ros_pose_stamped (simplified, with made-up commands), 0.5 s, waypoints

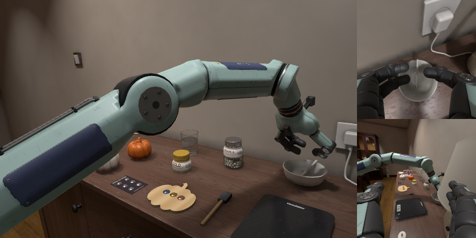R 601 -302 298, 26 96 -7, 96 -27 -2, 152, tips 0 -92 177, 15 90 178, -15 90 178. L 897 -53 98, 53 -18 -83, -31 -95 0, 30, tips 0 27 159, 15 -25 160, -15 -25 160. Camera 126 -203 413, 74 62 -27, 63 -77 -6
right_pose: {position: {x: 0.6007, y: -0.3025, z: 0.2978}, orientation: {x: -0.585, y: -0.439, z: -0.539, w: 0.418}}
right_gripper: {position: 0.1523}
right_thumb: {thumb_x: 0.0000, thumb_y: -0.0918, thumb_z: 0.1767}
right_index: {index_x: 0.0152, index_y: 0.0901, index_z: 0.1782}
right_middle: {middle_x: -0.0152, middle_y: 0.0901, middle_z: 0.1782}
left_pose: {position: {x: 0.8973, y: -0.0534, z: 0.0982}, orientation: {x: 0.944, y: -0.149, z: 0.290, w: 0.048}}
left_gripper: {position: 0.0297}
left_thumb: {thumb_x: 0.0000, thumb_y: 0.0269, thumb_z: 0.1591}
left_index: {index_x: 0.0152, index_y: -0.0253, index_z: 0.1604}
left_middle: {middle_x: -0.0152, middle_y: -0.0253, middle_z: 0.1603}

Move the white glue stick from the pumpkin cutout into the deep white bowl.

right_pose: {position: {x: 0.6002, y: -0.3020, z: 0.2983}, orientation: {x: -0.585, y: -0.439, z: -0.539, w: 0.417}}
left_pose: {position: {x: 0.8409, y: -0.0349, z: 0.1722}, orientation: {x: 0.943, y: -0.150, z: 0.292, w: 0.048}}
left_gripper: {position: 0.0587}
left_thumb: {thumb_x: 0.0000, thumb_y: 0.0417, thumb_z: 0.1672}
left_index: {index_x: 0.0152, index_y: -0.0408, index_z: 0.1692}
left_middle: {middle_x: -0.0152, middle_y: -0.0401, middle_z: 0.1690}
